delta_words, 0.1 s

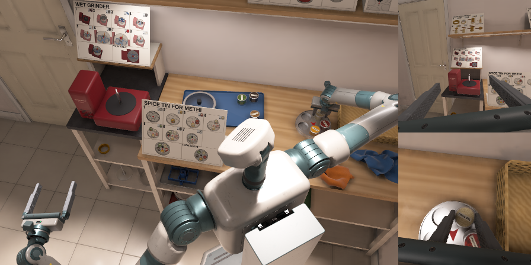R 550 1475 1172, 8 94 32, 96 0 -27, 51. L -590 1121 598, 4 7 100, 99 -12 -3, 128. Base. Camera 1526, -5 81 59, 100 6 0

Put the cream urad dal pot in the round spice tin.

R down 7 tipaway 0 close 11 L right 0 tipaway 0 B500500500
